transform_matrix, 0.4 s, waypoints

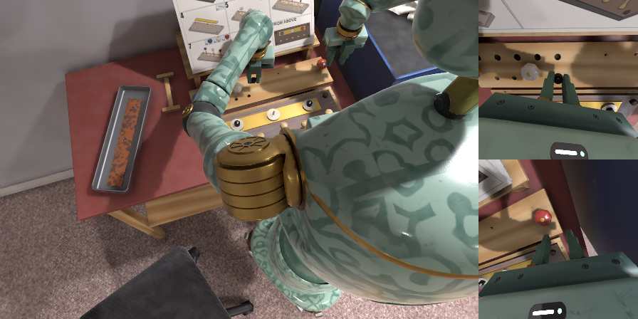R 497 -140 91, 0 1 -100, -10 -100 -1, 32. L 508 126 69, 0 1 -100, -17 -99 -1, 16. Base. Camera -84 284 865, 38 -6 -92, -22 -98 -3
right matrix: 0.995 -0.098 0.005 0.497 -0.098 -0.995 0.005 -0.140 0.004 -0.006 -1.000 0.091; gripper: 0.032
left matrix: 0.985 -0.170 0.004 0.508 -0.170 -0.985 0.010 0.126 0.002 -0.010 -1.000 0.069; gripper: 0.016
base: 0.000 0.000 0.000

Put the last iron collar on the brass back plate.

left matrix: 0.985 -0.170 -0.001 0.427 -0.170 -0.985 0.011 0.101 -0.003 -0.010 -1.000 0.078; gripper: 0.000
